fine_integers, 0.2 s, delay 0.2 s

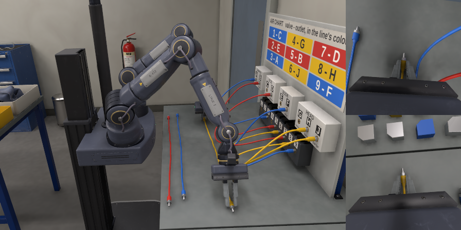R 442 -502 15, 0 -50 -87, -100 -1 0, 14. L 436 155 15, -1 50 -87, 100 1 0, 14. Base. Camera 261 -1207 639, 1 92 -40, 100 -2 -3
44152,-50244,1539,19385,-19195,5174,1358,43640,15465,1541,-19127,-19367,-5105,1359,0,0,0

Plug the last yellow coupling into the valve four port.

43692,-49999,5113,19482,-19115,5185,0,43267,15286,5004,-19315,-19253,-5210,0,5,0,2
